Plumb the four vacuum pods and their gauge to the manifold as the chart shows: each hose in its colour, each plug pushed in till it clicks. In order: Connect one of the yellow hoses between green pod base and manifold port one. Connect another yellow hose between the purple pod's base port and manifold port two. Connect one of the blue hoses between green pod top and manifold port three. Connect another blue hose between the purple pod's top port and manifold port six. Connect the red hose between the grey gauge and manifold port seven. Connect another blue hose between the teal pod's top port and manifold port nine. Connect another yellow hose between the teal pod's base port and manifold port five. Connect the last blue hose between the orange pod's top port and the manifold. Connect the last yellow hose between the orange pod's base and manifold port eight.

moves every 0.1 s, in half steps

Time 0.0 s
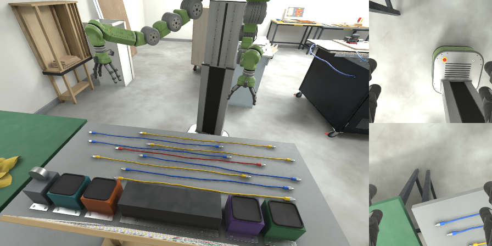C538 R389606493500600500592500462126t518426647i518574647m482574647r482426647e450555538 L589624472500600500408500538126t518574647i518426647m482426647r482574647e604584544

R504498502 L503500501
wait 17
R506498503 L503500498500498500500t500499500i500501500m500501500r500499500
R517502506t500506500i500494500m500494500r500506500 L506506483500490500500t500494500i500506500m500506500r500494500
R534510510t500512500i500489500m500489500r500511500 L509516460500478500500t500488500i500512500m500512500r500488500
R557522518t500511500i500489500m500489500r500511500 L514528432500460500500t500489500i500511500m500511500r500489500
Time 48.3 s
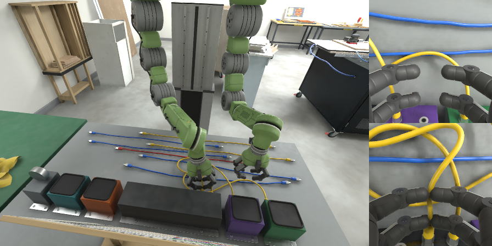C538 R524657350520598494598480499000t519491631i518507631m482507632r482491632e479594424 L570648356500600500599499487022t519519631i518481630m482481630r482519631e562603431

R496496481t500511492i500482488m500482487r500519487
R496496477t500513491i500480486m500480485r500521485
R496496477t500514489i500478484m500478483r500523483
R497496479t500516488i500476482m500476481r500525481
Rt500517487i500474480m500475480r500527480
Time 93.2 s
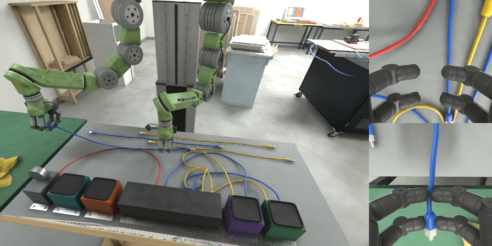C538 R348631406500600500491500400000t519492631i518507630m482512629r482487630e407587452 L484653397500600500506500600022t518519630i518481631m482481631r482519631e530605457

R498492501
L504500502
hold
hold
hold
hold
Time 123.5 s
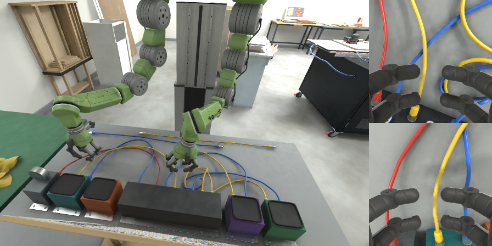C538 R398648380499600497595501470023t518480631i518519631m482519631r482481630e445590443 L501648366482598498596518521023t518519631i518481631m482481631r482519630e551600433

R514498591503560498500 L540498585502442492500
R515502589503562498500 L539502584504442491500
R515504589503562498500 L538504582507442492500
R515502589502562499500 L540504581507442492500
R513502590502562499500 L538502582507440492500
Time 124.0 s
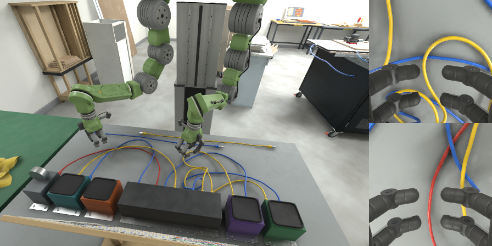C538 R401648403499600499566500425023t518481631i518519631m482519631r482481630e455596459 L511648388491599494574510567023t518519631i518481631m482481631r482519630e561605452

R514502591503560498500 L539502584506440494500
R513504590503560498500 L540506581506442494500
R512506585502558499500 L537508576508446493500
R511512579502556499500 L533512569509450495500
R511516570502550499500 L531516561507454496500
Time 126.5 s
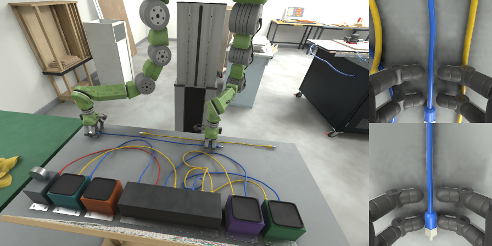C538 R380666434500600500496500400011t518486631i518513631m482515631r482486631e451600465 L539666414500600500513500599011t518514631i518487631m482487631r482514630e578603480

R503500501t500503500i500495500m500500499r500499500 Lt500497500i500505500m500505500r500495500
Rt500503500i500495500m500500499r500499500 Lt500497500i500505500m500505500r500495500
Rt500504500i500495500 Lt500496500i500505500m500505500r500495500
Rt500504500i500495500 Lt500496500i500505500m500505500r500495500
Rt500504500i500494500 L503500501t500495500i500505500m500506500r500494500
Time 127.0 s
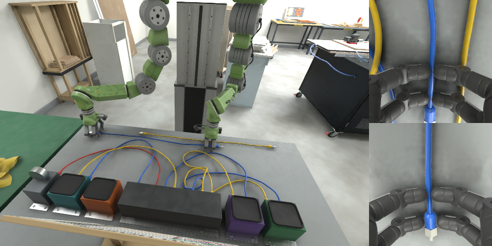C538 R380666434500600500496500400003t518490632i518508632m482515631r482485631e451600465 L539666414500600500512500599002t518510632i518492632m482491632r482510632e578603480

Rt500500499i500498499 Lt500495499i500506499m500504499r500499499
Rt500507495i500489493m500490495r500511495 Lt500499498i500502498m500503498r500498498
Rt500513490i500480485m500481488r500520488 Lt500492494i500512492m500512492r500487492
R501494502t500517487i500475480m500475483r500525483 L501496502t500486490i500521485m500521485r500478486
R503488501t500515489i500478483m500479487r500521486 L498488501t500482486i500526479m500526479r500473480
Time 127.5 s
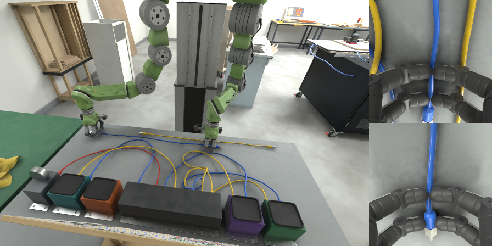C538 R380666434500600500496500400000t518491630i518507630m482512629r482487629e451600465 L539666414500600500512500599000t518509632i518493631m482492631r482508631e578603480

R507476500t500514491i500479485m500481489r500520488 L494476501
R512464500t500514490i500478484m500480487r500521487 L492466502m500526480
R512464500t500515489r500522486 L492466502r500475481
R509472499i500477482m500479486 L494474501
R507486500t500516489i500476482m500478485r500523485 L497486502
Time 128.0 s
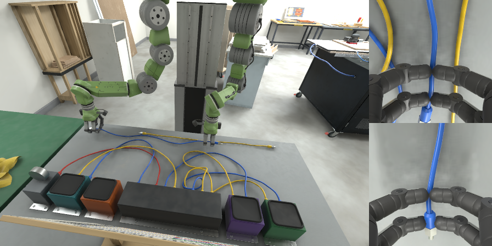C538 R383658434499600500496500400000t518491630i518507630m482512629r482487630e453599466 L537658414500600500513500599000t518509632i518493631m482492631r482508631e578603479

Rt500516488i500476481r500524484
hold
Rm500477485
R502496499 L500498500
R511484491500494500500 L495490491500506500500
R522466478500488500500 L487480478500514500500
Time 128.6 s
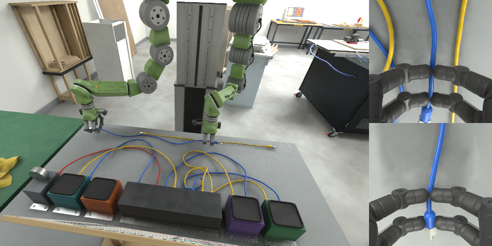C538 R383657433500600500498500400000t518491630i518507630m482512630r482487630e453599466 L536657413500600500514500599000t518509632i518493631m482492631r482508631e578603478

R537442460500480500500 L477470460500524500500
R548426444500472500500 L470464448502532499500
R557422435500466500500 L465470439501540502500
R563430429501462497500 L464482438501544502500
R570454422501456497500 L465492439500546500500
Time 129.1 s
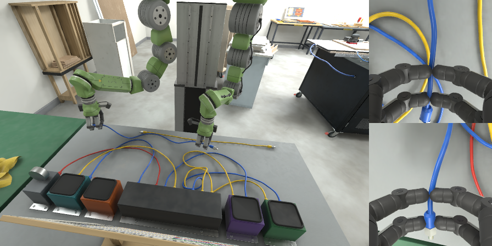C538 R394641421499600500520500402000t518491630i518507630m482512630r482487630e456595464 L529651401500600501539500592000t518509632i518493631m482492631r482508631e568605463

R577476414499450498500i500475481 L465498439500546500500
R581492412499448498500 L464500442501546502500
R581498409499446498500 L464500442501548502500
R581508409499444498500 L466498441498548501500
R581520412499444498500 L466498441498548501500
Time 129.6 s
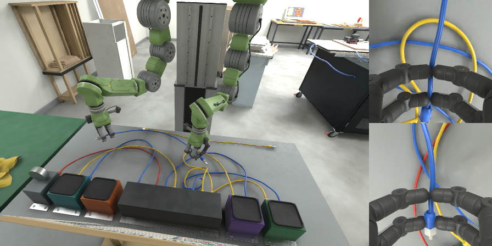C538 R416638395499600501565501424000t518491630i518507631m482512630r482487630e458594458 L519650384500600502577499564000t518509632i518493631m482492631r482508631e558603447

R577534414499444498500 L466500441499546503500
R574546416497444499500 L464500442501546502500
R568554419497446499500 L468504445500546500500
R561554423497450499500 L470510448498544501500
R549548430497456499500 L475522457499540503500i500525480
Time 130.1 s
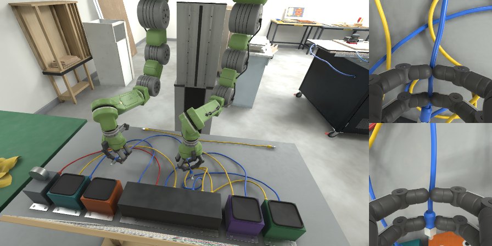C538 R435650374499600501593501463000t518492630i518507631m482512630r482487630e459595446 L510652368501600502596498527000t518509632i518493631m482492631r482508631e549598432

R537542439497462499500 L481526463499536503500
R524532454497472499500 L487522473498528501500
R512520470497482499500 L493514483498518501500
R506508487497490499500 L497508495498510501500
R503502498
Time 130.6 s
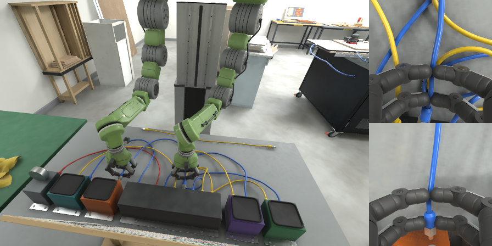C538 R440657363500600501599500485000t518492630i518507631m482512630r482487630e460593438 L506657361501600503600499505000t518509632i518493631m482492631r482508631e546596426

R501498502 L501498502
Rt500515489
hold
hold
R501498497498500501500 L502500496
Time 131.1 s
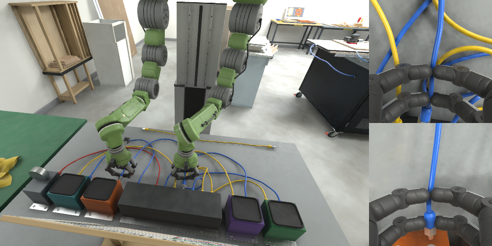C538 R440657363500600500599500486000t519492630i518507631m482512630r482487630e460593438 L506657361501600502600499504000t518509632i518493631m482492631r482508631e546596426

R499498491 L501500490500498500500
R498498485 L500498484
R498498480498500501500 L500498479
R498498480 L500498479
R499496482 L500500484500502500500
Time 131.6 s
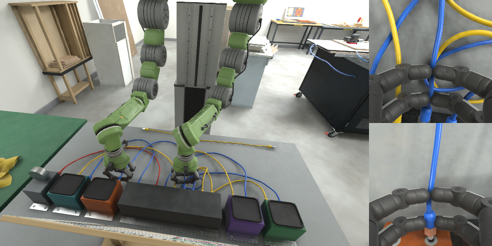C538 R440657358499600499599501486000t519492630i518507631m482512630r482487630e459592434 L506657356501600502600499505000t518509632i518493631m482492631r482508631e544593422

R499498487 L502498487498510501500
R498498489 L504498486497518502500
R499498487 L505496485497522502500
R497498483 L503496482496522500500
R498498480 L500498479497516499500
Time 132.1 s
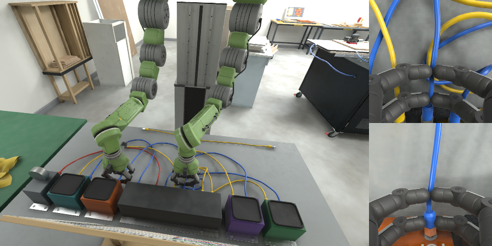C538 R439658356499600499599500485000t519492630i518507631m482512630r482487630e458590431 L507657354500600501600500491000t518509632i518493631m482492631r482508631e544592420

R497496479 L499498478498508501500
R497496479 L499496478
R496498481 L499496478
hold
hold
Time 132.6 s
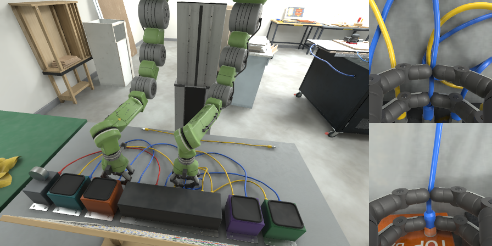C538 R439657354500600499599500485000t519492630i518507631m482512630r482487630e458589429 L506657352500600500599500488000t518509632i518493631m482492631r482508631e543591419

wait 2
R498498485t500513491i500478483m500480487r500522486 Lt500484488i500522483m500523483r500478484
R497498488t500504496i500490492m500490494r500512493 L500498488t500494493i500510491m500511491r500490491
R499498491t500493500i500506498m500503500r500499499 L500498493t500505498i500494498m500495498r500505498
R500498496500500500500t500490501i500512500m500507501r500494501 L501498497500500500500t500509500i500488500m500489500r500511500
R501500502t500489501i500513500m500508501r500493501 L502498499t500510500i500486501m500488501r500512501
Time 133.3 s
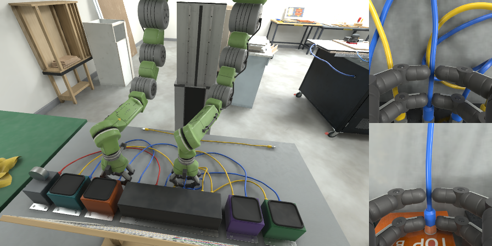C538 R439657353499600498599500486010t519486630i518512630m482514630r482485630e458590429 L506658352500600500599500488009t518514630i518489629m482488629r482510629e544592419

R503502510t500494501i500508501m500506501 L504498507t500506500i500491501m500489501r500512502
Rt500499500r500498500 L504494511m500490501r500511502
R502494508m500500501 L505490513m500491502r500511502
R501488506r500501500 L508478518500498500500t500499500i500501500r500510502
R504482507m500499500 L518466522500494500500i500501500m500501501r500507502
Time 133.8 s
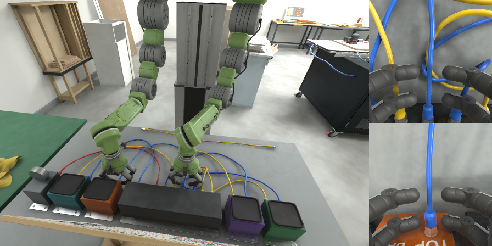C538 R439657355500600499599500485023t519481630i518519631m482519631r482480630e458590431 L507656354500600500599500488023t518520630i518480631m482476631r482523630e545593422

R510472517500504500500 L538460538500486500500m500504500r500498500
R519464533500508500500 L564466555502478499500r500495499
R531466554500512500500 L586478568502470499500r500494499
R542472568500518500500 L599488572502462499500m500502500
R552482574500522500500 L607496572502456499500
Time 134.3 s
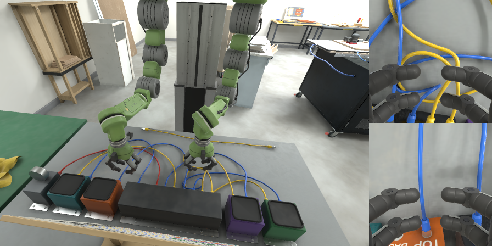C538 R443650363499600498598500479022t519481630i518519631m482519631r482481630e462594442 L521649366500600500600500506022t518519630i518481630m482480631r482520630e556600437

R558490573503526501500 L608500571502456499500
R564498567503530501500 L607502569502456499500
R567500563502534499500 L606502568502454499500
R569502564502534499500 L606504568502454499500
R568502565502534499500 L606504570501456497500
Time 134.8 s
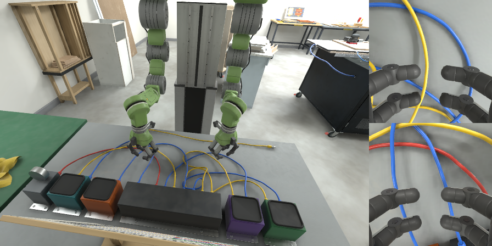C538 R461648382498600498587501451022t519481630i518519631m482519631r482481630e467598459 L551648386499600500588501548021t518519630i518481630m482481631r482519630e566604460

R568502565501534497500e509504559 L607502572501456497500
R568502565501534497500e505498557 L607502572501454497500e490498571
R567502563502534499500 L607502569501454497500
R567502563502534499500 L606502570503456498500
R567500563501534497500 L606502570503456498500
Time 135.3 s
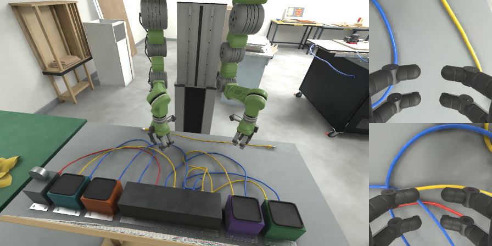C538 R479648399498600499568501427022t519481630i518520631m482519631r482481630e468599474 L579649404499600500562501579021t518519630i518481630m482481631r482519630e562603478

R567502563501534497500 L606502570501456497500
R567502563501534497500 L607502569501456497500
R567502563502532499500 L607500569502454496500
R567502563502532499500 L607502569502454496500
R566502561501532497500 L607502569502456496500
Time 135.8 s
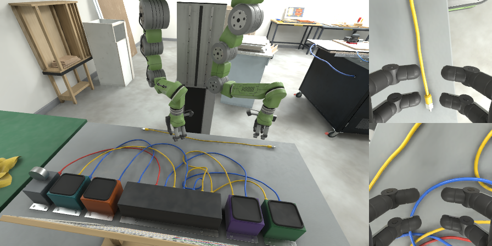C538 R496649416498600499543500410022t519481630i518520631m482519631r482481630e463600483 L606649422499600499526501597021t518519630i518481630m482481631r482519630e551602474

R562506559501532497500 L604502567503458498500
R556510553501528497500 L598504566503458498500
R548512544501524497500 L587510558502462496500
R541514539502522499500 L574516547502468496500
R530512529502516499500 L552514534502478499500
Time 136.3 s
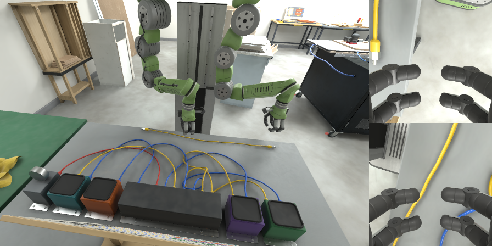C538 R510651429498600499519500402022t519481630i518519631m482519631r482481630e458601484 L629651438499600500492500600021t518519630i518481630m482481631r482519630e558604463

R520510518501510497500 L535510524502486499500
R509504508 L517504513501492497500
hold
R498500501
hold
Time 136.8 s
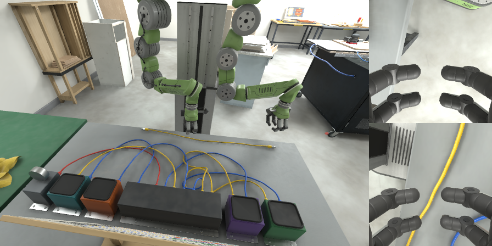C538 R513653431499600500515500401022t519481630i518519631m482519631r482481630e457601483 L634653441500600500485500599021t518519630i518481630m482481631r482519630e561604461

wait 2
R498500501 L498500501
L496500500
R496502500
hold
R498500501
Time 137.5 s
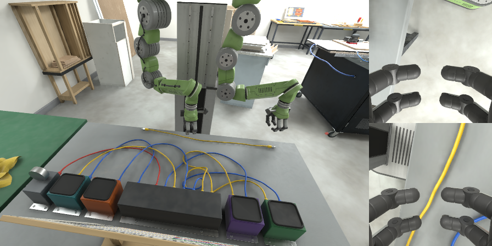C538 R512653431500600500515500401022t519481630i518519631m482519631r482481630e457601484 L634653441500600500485500599021t518519630i518481630m482481631r482519630e561604461

hold
B500498496
B500492483
B499483464
L494496501 B498475448
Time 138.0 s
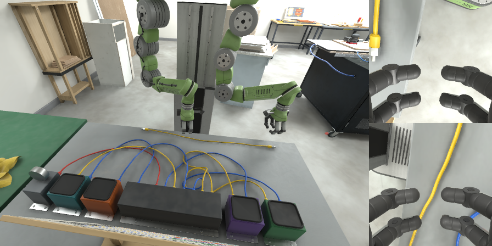C538 R505653433499600500508500400022t519481630i518520631m482519631r482481630e454601487 L627653434500600500492500600021t518519630i518481630m482481631r482519630e556604460

B498470439
B498469436
B498471440
B499476450
B500484466
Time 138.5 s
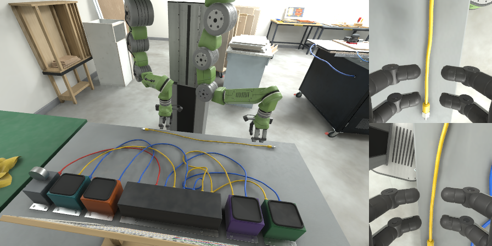C538 R478653441500600500488500401022t519481630i518519631m482519631r482481630e441601505 L598652417501600500512500599021t518519630i518481630m482481631r482519630e535604457

L509504499501500502500 B500493485
hold
hold
hold
hold
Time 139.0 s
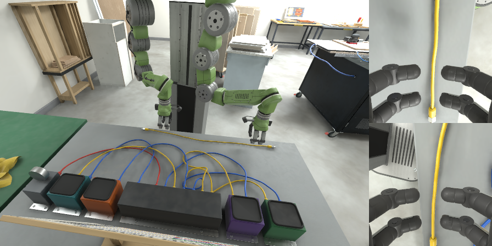C538 R478653441499600500486500401022t519481630i518519631m482519631r482481630e440601507 L598653416500600500514500599021t518519630i518481630m482481631r482519630e533604456

hold
R480504505 L504502502
R465510507 L516510500
R442520508 L530518499500498500500
R424526509 L539526500500496500500
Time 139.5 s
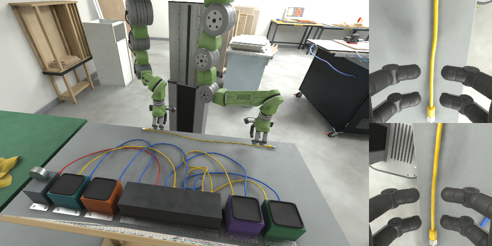C538 R469656442500600500486500401022t519481630i518520631m482519631r482481630e440601512 L602656416500600500513500599021t518519630i518481630m482481631r482519630e535605455

R416532511500500500500 L544530500499496498500
R421534511 L541532499
R441536509 L531532498499498498500
R462534506498500501500t500502500i500497500m500497500r500503500 L521532500t500498500i500503500m500503499r500498500
R481526504t500505500i500495500m500495500r500505500 L509524499t500496500i500505500m500505499r500496500
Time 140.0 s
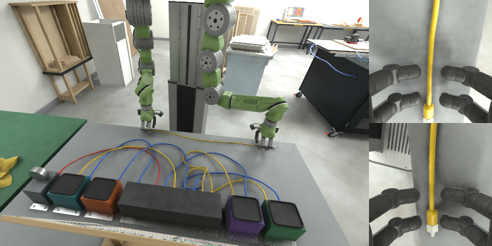C538 R454665444501600500486500401020t519482630i518518631m482517631r482482631e444600520 L610665416500600500511500599019t518518630i518483631m482483630r482518630e542605451

R494516501i500495500m500495500r500505500 L504514500i500505500m500505500r500496500
R497506499t500503500i500495500m500495500r500505500 Lt500497500i500505500m500505500r500496500
Rt500503500i500495500m500499500r500501500 Lt500497500i500505500m500505500r500496500
Ri500495500r500499500 Lt500497500i500505500m500505500r500496500
Rt500503500i500495500r500500499 Lt500497500i500505500m500505500r500496500
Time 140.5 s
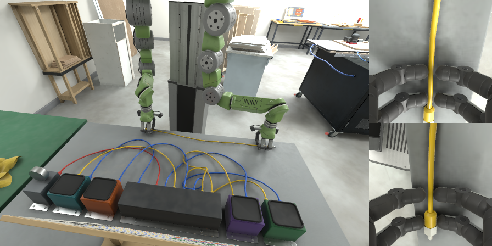C538 R453666444500600500486500401008t519488630i518511631m482514631r482485631e445600521 L610666416500600500511500599007t518513630i518490631m482489630r482513630e542605451

Rt500504500i500495500 Lt500496500i500505500m500505500r500496500
Ri500495500 Lt500496500i500505500m500505500r500495500
Rt500504500i500494500 Lt500496500i500505500m500505500r500495500
Rt500504500i500494499r500500501 L498500501t500495499i500506499m500506499r500494499
Rt500503497i500494496m500494497r500505498 Lt500494499i500507499m500502499r500499499
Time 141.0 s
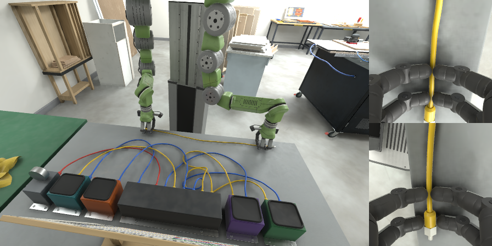C538 R453666444500600500486500401002t519490632i518508633m482514631r482484631e445600521 L610666416501600500511500599000t518510632i518493633m482492633r482510632e542605451

Rt500510492i500484488m500484491r500515492 L498500501t500495497i500508495m500508495r500493496
R501496502t500515488i500476481m500477485r500523486 L498496501t500488491i500518487m500518488r500483489
R503490501t500513491i500479485m500481489r500519489 L497490502t500483486i500525479m500525480r500475481
R504476500i500480486m500483490 L494476501t500482485i500527477m500526479r500473480
R508466498m500482489r500519489 L489464502
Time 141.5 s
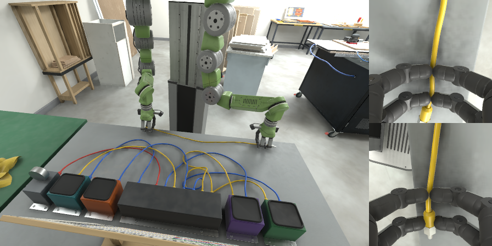C538 R454662444500600500486500401000t519491630i518507631m482511630r482486630e444599521 L610662416501600500511500599000t518509632i518494632m482493632r482509631e541605451

R509466499t500513491i500479485m500481488r500520488 L489464502r500475481
R507474500t500514490i500478484 L491474501i500526478
R504486500i500478483m500480487r500521487 L494486501
Rt500515490i500477483m500480486r500522486
Ri500476482m500479485
Rt500515489i500476481m500478485r500523485
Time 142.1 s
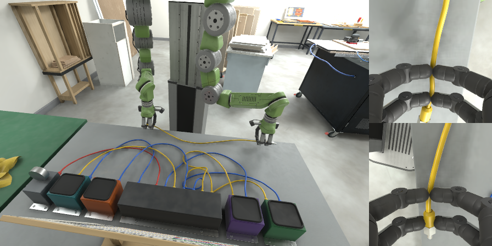C538 R456658444500600500486500401000t519491630i518507631m482511629r482486630e444599520 L608658416501600500511500599000t518509632i518494632m482493632r482509631e540605452

R497498499t500516488i500475480m500478484r500524484 L497496499
R495492491500496500500 L484486496500504500500
R492484482500492500500t499516489 L464474491500508500500
R487474466500484500500 L436456482500514500500
R482468453500478500500 L414442476501518502500
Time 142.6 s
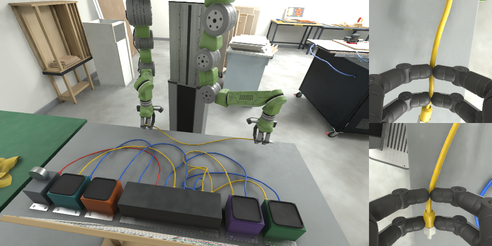C538 R455656441500600500490500400000t518492630i518507631m482511629r482486630e445600516 L603654414501600500515500599000t518509632i518494632m482493632r482509631e537605454

R479470443500474500500t500515489 L402432471499520503500
R477478440500470500500 L400432470499520503500
R477486437500466500500 L397440470499522503500
R476494435500464500500 L394450469502524503500
R476500435500462500500 L390468467502528503500
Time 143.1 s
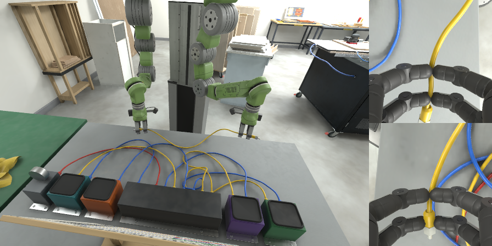C538 R449650424501600500521500402000t518492630i518507631m482511629r482486630e448601499 L575636406501600500535499594000t518509632i518494632m482493631r482509631e531600463

R477500437500462500500 L385484465500532504500
R477500437500462500500 L382496464500534504500
R476498435498462501500 L380500465500534504500
R476498435498462501500 L378500465500536504500
R477500437498462501500m500477484 L378500465500536504500
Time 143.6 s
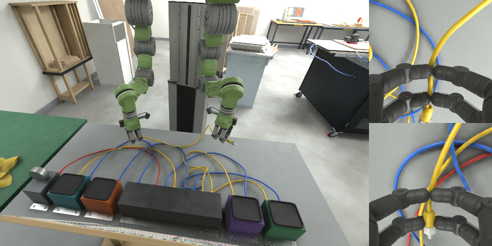C538 R443650406500600501553501415000t518492630i518507631m482511629r482486630e447600482 L544634396500600502561499579000t518509632i518494632m482493631r482509631e536599466

R477500437498464501500 L378500465500534504500
R477498437500464500500 L379500464500534504500
R476498435500462500500 L380508465500536504500
R477498437497462499500i500475481 L381518467501536502500
R477498437497462499500 L384530468501534502500
